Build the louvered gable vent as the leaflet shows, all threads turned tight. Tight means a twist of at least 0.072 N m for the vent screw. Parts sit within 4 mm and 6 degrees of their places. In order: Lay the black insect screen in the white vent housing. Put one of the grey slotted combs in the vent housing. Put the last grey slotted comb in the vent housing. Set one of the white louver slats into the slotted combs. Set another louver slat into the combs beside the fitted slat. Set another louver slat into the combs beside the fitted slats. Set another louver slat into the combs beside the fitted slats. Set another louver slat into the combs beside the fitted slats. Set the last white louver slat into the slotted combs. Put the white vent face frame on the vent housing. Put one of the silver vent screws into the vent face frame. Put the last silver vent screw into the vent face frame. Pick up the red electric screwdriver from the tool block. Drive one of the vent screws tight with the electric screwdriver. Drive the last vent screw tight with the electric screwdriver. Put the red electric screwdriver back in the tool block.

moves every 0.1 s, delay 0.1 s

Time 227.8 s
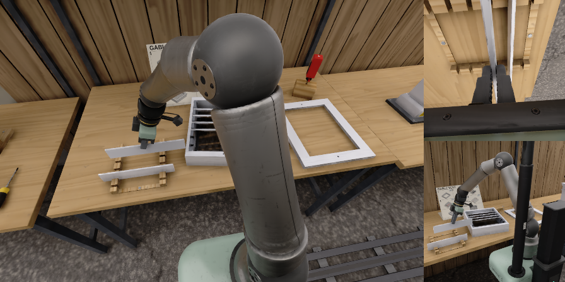C552 R441638353463593494517500401006e508530299

B500438500
B500435500
B500433499
B500432499
B500433500
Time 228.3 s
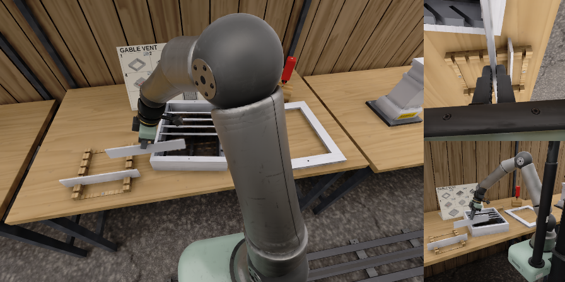C552 R441638353463593494517500401006e512530300

B500436500
B500439499
B500443499
B501449500
B501456500
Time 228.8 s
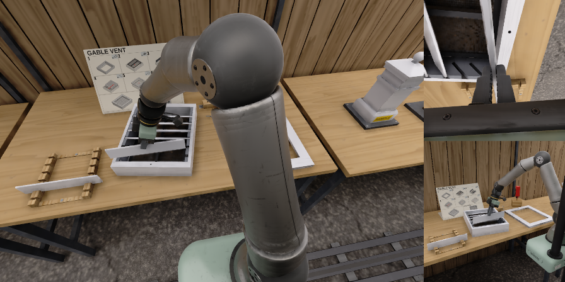C552 R441638352463593494517500401006e508530299

B500464500
B500473500
B500483500
B500492500
hold
